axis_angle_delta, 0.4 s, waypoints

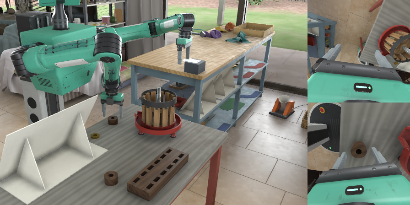R 300 53 48, 0 0 -100, 96 26 0, 80. L 559 378 304, 0 -1 -100, 0 -100 1, 110. Base. Camera 1111 -1149 768, -39 82 -41, 90 44 2

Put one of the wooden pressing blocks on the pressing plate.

right position: 0.0 0.0 -2.3; rotation: -0.05 -0.09 0.99 0.5
left position: 0.0 -0.1 0.0; rotation: 0.91 0.41 0.02 0.7
base: 0.0 0.0 0.0
